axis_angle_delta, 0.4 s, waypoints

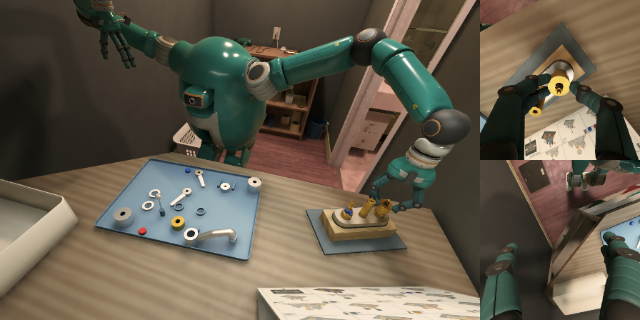R 291 -241 310, 0 0 -100, 0 100 0, 126, tips 0 -75 146, 12 74 147, -12 74 147. L 202 730 118, 0 0 -100, 10 100 0, 27, tips 0 23 145, 12 -21 147, -12 -22 146. Base. Camera 753 580 545, -67 -39 -63, -55 83 7

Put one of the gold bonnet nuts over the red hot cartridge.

right position: 0.0 0.0 0.0
left position: 0.0 0.0 -0.7; gripper: 1.3; thumb: 0.0 -0.9 -0.3; index: 0.0 0.8 -0.2; middle: 0.0 0.7 -0.2
